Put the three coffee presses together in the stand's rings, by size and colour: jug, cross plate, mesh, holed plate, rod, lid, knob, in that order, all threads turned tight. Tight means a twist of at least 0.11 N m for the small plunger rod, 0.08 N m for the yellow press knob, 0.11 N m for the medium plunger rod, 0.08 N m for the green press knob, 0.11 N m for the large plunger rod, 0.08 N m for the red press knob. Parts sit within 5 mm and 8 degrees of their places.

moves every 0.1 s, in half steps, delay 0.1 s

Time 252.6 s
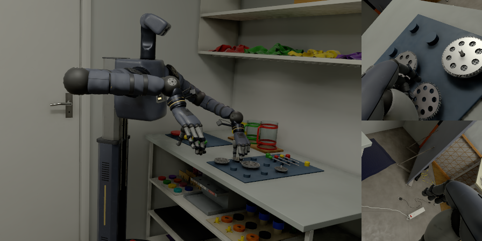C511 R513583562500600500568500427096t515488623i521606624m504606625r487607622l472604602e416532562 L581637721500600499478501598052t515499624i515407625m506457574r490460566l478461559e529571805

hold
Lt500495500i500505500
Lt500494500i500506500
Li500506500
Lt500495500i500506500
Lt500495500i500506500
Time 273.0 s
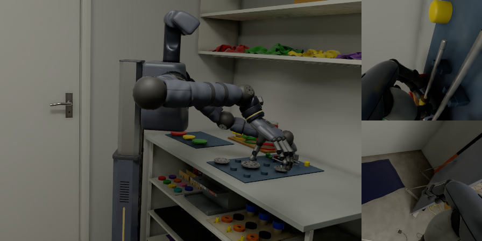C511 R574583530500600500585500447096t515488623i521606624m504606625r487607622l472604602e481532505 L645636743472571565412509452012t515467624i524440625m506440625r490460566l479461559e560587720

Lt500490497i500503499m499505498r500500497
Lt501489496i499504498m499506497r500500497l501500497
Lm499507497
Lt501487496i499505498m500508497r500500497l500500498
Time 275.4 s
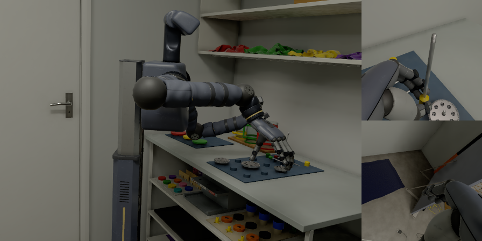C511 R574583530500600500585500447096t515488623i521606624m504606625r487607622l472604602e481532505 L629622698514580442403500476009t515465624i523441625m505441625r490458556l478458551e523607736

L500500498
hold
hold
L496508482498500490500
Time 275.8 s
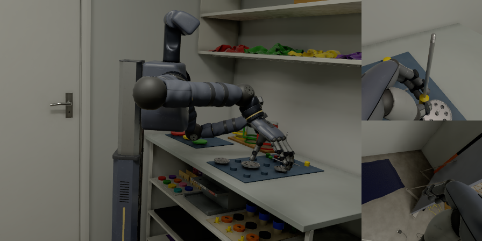C511 R574583530500600500585500447096t515488623i521606624m504606625r487607622l472604602e481532505 L629621696515577437402500478009t515465624i523441625m505441625r490458556l478458551e522608736

L493516469495500481500
L489520463494500477500
L491520469496498476500
L493522479t498485494i499506498m500510495r500499500
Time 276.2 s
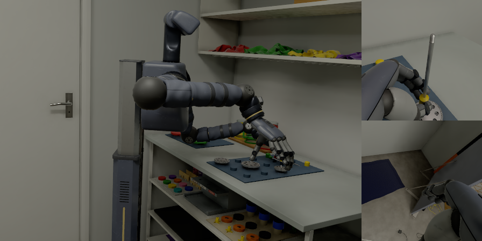C511 R574583530500600500585500447096t515488623i521606624m504606625r487607622l472604602e481532505 L628624690525572435403513478009t515465624i523441625m505441625r490458556l478458551e517611732

L498520490499500494500
L500512498
hold
L500500502
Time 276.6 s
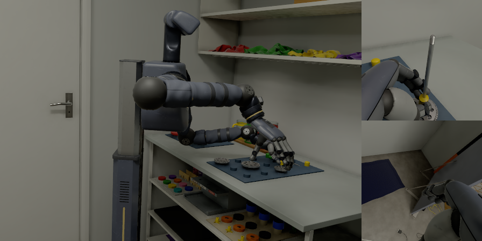C511 R574583530500600500585500447096t515488623i521606624m504606625r487607622l472604602e481532505 L628628688528570435404518477009t514465624i523441625m506441625r490457556l478458551e513613729

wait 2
L500502502
L500506502
L500508502
L500508500
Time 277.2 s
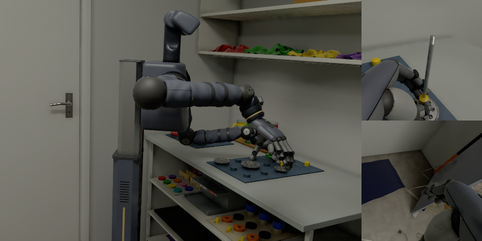C511 R574583530500600500585500447096t515488623i521606624m504606625r487607622l472604602e481532505 L628628688528570435404518477009t514465624i523441625m506441625r490457556l478458551e513613729

L498510500
L500500500500500500500
hold
hold
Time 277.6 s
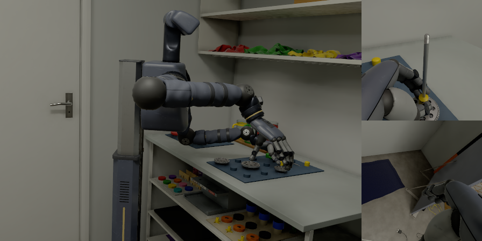C511 R574583530500600500585500447096t515488623i521606624m504606625r487607622l472604602e481532505 L628629689529570435404518477009t514465624i523441625m506440625r490457556l478458551e513613730

Lt500485495m500511495
hold
hold
hold
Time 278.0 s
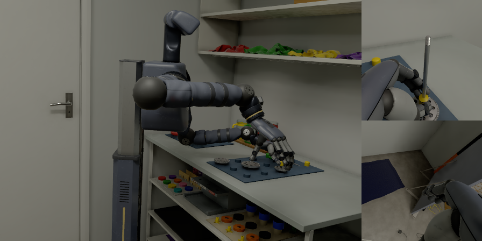C511 R574583530500600500585500447096t515488623i521606624m504606625r487607622l472604602e481532505 L628629688529570435404518477009t514465624i523441625m506440625r490457556l478458551e513613730

L500492500
L498486500
hold
hold
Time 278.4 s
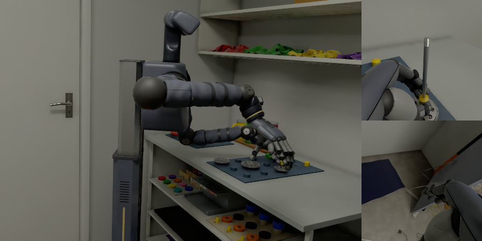C511 R574583530500600500585500447096t515488623i521606624m504606625r487607622l472604602e481532505 L628627688529570435404518477009t514465624i523441624m506440625r490457556l478458551e513613730

L500500500
hold
hold
L498504500
L497508503
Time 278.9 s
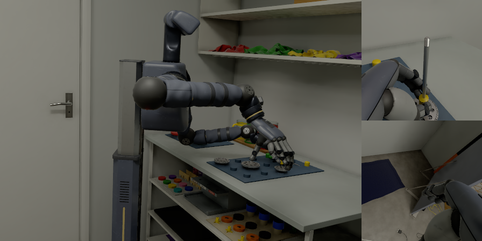C511 R574583530500600500585500447096t515488623i521606624m504606625r487607622l472604602e481532505 L628627688529570435404518477009t514465624i523441624m506440625r490457556l478458551e513613730

L497510503
L498510500
L500510500
L500500500
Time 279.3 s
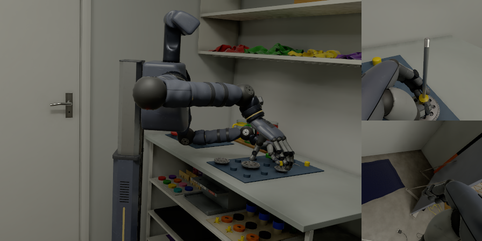C511 R574583530500600500585500447096t515488623i521606624m504606625r487607622l472604602e481532505 L627629689529570435404518477009t515465624i523441624m506440625r490457556l478458551e512613730

hold
hold
hold
hold
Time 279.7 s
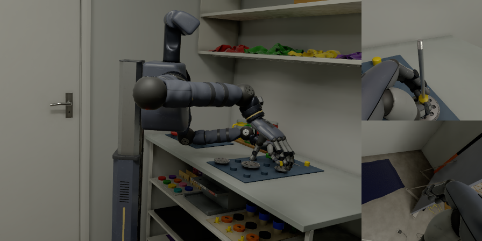C511 R574583530500600500585500447096t515488623i521606624m504606625r487607622l472604602e481532505 L627629689529570435404518477009t515465624i523442624m506440625r490457556l478458551e512613730

hold
L500498500t501485495i500504499
L500492500
L500486500
hold
